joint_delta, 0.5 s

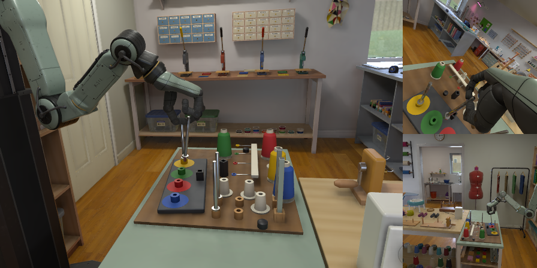R joints 7 7 121 24 -92 -29, 569 38 1051, 8 4 -100, 86 50 8, 0, tips 21 44 128, 32 64 131, 8 54 75, -14 52 67. Torso joints 775. Camera 846 -699 1282, -30 90 -31, 95 30 -4

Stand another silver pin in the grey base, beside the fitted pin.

R472436537481531516500t503512494i495489492m500500500r500501500
